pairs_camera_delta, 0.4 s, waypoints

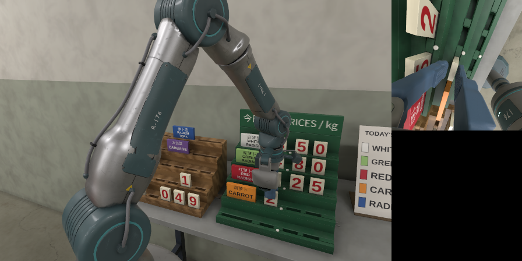R 237 201 803, 10 91 39, -43 40 -81, 20. Base. Camera 593, -6 -94 -35

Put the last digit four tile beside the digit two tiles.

position x=-47 y=-43 z=-6 rotation rx=+0.8 ry=-0.2 rz=+0.4 | base forward=+0 left=-1 turn_left=+0.0
